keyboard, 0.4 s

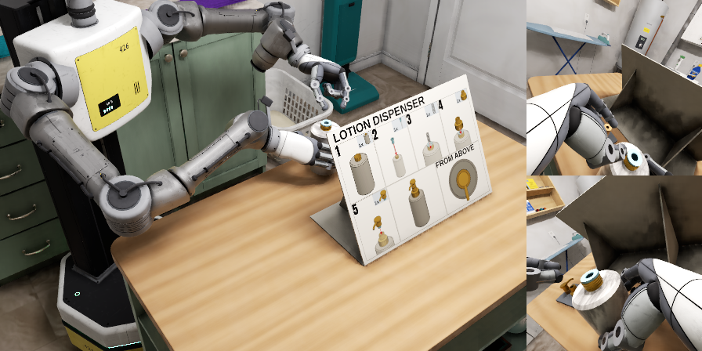R 136 837 1143, 57 53 63, 74 0 -67, 69, tips 12 9 134, 25 93 135, 7 95 136, -11 91 132. L 161 737 1188, 11 60 -80, -99 -3 -16, 17, tips 15 -28 134, 17 -74 135, 7 -48 74, -11 -46 66. Base. Camera 906, -1 63 78, 100 2 0

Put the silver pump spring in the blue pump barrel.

R> x15 thumb -1 -1 0 index 0 1 0 L> d54 f31 w43 q12 l1 middle 0 0 2 ring 0 2 3
